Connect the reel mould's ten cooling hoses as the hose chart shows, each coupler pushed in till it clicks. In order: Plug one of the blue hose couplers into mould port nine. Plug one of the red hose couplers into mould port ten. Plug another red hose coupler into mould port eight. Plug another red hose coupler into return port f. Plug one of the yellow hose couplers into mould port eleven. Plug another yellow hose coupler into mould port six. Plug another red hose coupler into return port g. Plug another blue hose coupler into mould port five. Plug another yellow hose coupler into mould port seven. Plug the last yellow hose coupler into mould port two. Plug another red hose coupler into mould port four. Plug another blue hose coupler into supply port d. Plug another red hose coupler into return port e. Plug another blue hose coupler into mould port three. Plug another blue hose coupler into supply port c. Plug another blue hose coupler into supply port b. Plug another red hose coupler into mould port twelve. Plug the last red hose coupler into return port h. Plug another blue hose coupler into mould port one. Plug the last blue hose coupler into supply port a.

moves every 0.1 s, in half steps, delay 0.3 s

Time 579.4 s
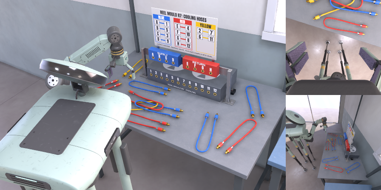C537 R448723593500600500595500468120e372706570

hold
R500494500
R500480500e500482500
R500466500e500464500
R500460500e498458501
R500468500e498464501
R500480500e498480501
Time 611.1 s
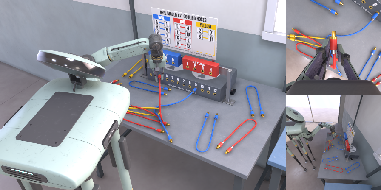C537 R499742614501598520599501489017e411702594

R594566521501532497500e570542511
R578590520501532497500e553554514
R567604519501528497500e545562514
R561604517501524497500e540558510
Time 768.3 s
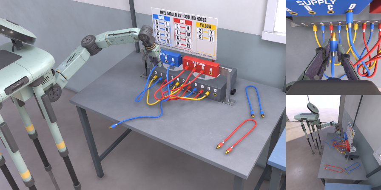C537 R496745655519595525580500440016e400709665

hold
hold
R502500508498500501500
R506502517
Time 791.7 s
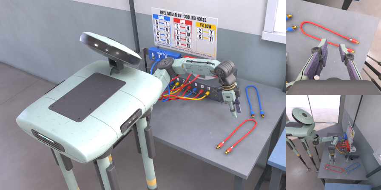C537 R585758546522597488452500412030e510729612

R491530471501570502500
R491528471502568499500
R490530474502568499500
R490530474503568501500
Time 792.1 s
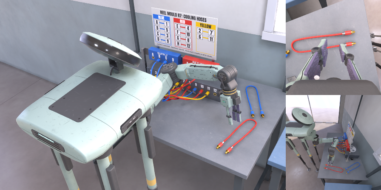C537 R582765539512597480414500449030e514737611

R490530474503568501500e528508480
R489530472502570499500
R488530475502570499500
R490530474500568500500
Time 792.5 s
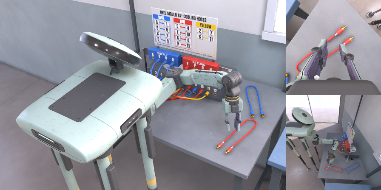C537 R580771533501597477400500497030e520743607

R491526476500562500500e515454486
R493522481502550499500e506440495
R495512489502536499500
R497508493500520500500
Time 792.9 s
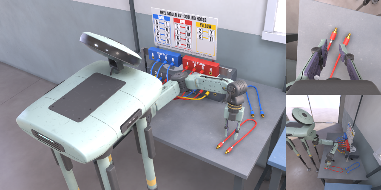C537 R577778528490598481412500547030e525747602

R499504498
hold
hold
R503518501499500498500
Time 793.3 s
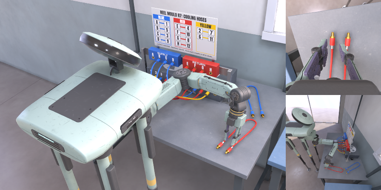C537 R576781525485598485429499570030e528740600

R504538500
R505548497500502500500
R505548497e500520500
R502542499
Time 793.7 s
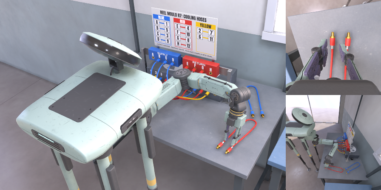C537 R576783525485598485429500570030e527741601

R501534502499500498500
R500520500
hold
hold
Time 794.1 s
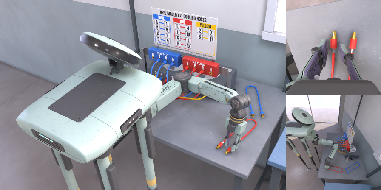C537 R577793524485598485430500571030e527745601

R500500500500500500470
hold
hold
hold
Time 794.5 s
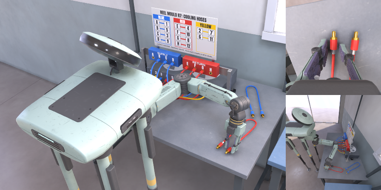C537 R577795524486598485430501571030e527747601

hold
hold
hold
hold
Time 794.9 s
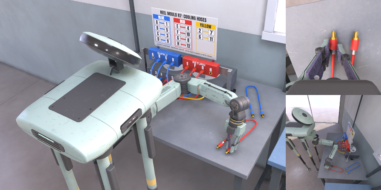C537 R577795524486598485430501571018e527747601

hold
hold
R500498500
R500482500
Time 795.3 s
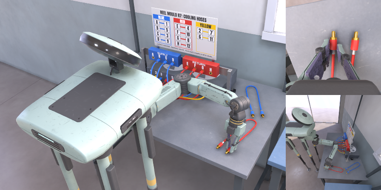C537 R577795524486598485430501571017e527747601

R500464500
R500444500
R500432500e505460496
R500438500e503458496
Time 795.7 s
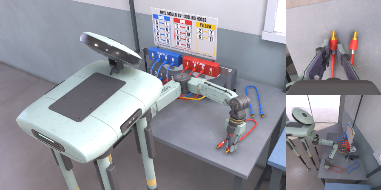C537 R577792524486598485430501571017e527746601

R500454500e503474496
R500476500
hold
hold
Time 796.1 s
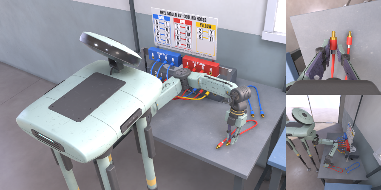C537 R577780524486598485430501571017e528739600

hold
hold
R500488509500486500500
R500474522502470499500
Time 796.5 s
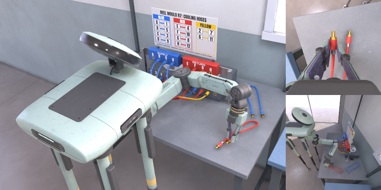C537 R577777524486598485430501571017e528738600

R499460538502452499500e463472529
R499456549500438500500e454468533
R498466561501430502500e445474538
R496478571501426502500e436482542
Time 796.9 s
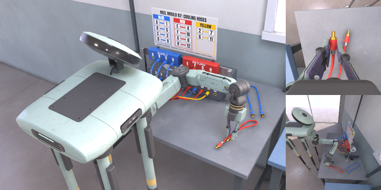C537 R577774528489598484419501559017e526737602

R491490573500426500500e431486540
R485496574500428500500e425486538
R476500576501426502500e418488537
R475500572501428502500e420488532
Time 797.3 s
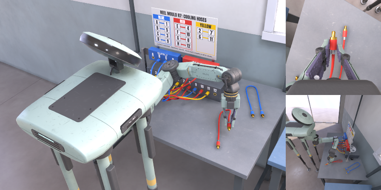C537 R577767541498598480401500511017e514731610

R473500568501428502500e424490526
R475500568501428502500e424484521
R476500565503428501500e429478514
R478500564503428501500e434478510
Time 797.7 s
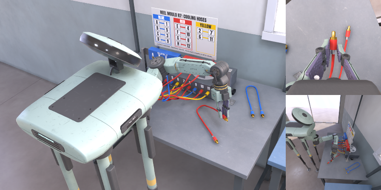C537 R572767557508598482410500457017e497729618

R478500561500426500500e438478505
R481500562500426500500e444478503
R483500561500428500500e453476498
R486498558500428500500e461476497
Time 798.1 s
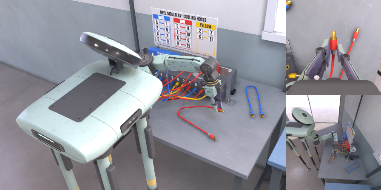C537 R567767572516598490446500416017e481725622

R488498559501424502500e469472495
R491500560501426502500e474468492
R493500559500426500500e482470491
R491502555500428500500e485474492
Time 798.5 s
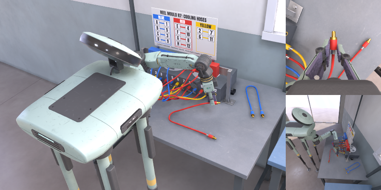C537 R563767585520598499498500400017e470720622

R489510547500428500500e491474491
R490522540502430499500e500500500
R494548538502440499500e508536512
R500572538500456500500e507544514
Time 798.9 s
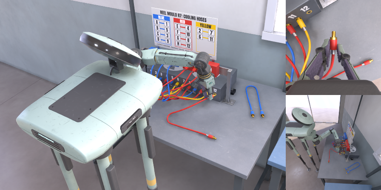C537 R562768597517598509551500414017e466714620

R508572534500476500500
R515550526
R511524513
R504508505500500500500
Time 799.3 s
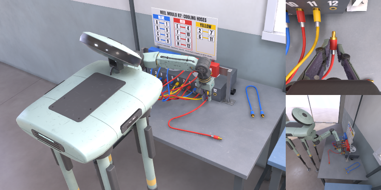C537 R561780606512598516580500441017e467719622

hold
hold
R509498509500498500500
R518498520
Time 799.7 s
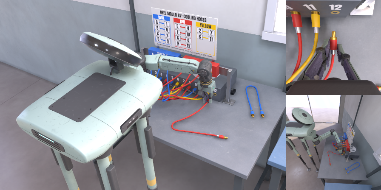C537 R563785608512598516581500441017e468722623

R524500526500498500500
R522500527502498499500
R518500523e513496498
R513498518501498497500
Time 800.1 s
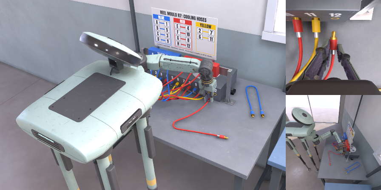C537 R565784611511598516582500442017e470723623

R515498517
R517500521504500498500
R517500525505500497500
R519500531
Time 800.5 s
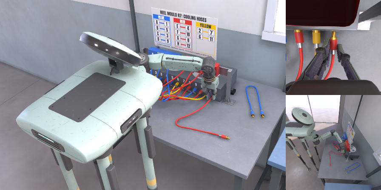C537 R569784616512598517582500443017e473723622

R517500527
hold
hold
hold
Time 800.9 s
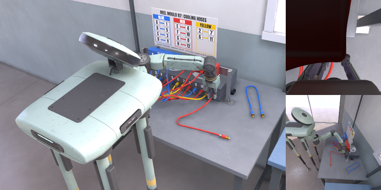C537 R571784617511598516582500443017e475724622

hold
R516498523508498494500
R516498523
R516498523
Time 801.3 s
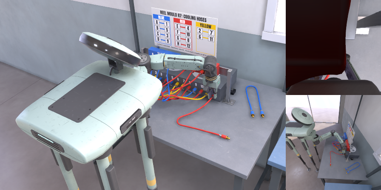C537 R571784618511598516582500443017e475724622

R516498523507500492500
hold
hold
R507498510503500496500
R501498502499500498514
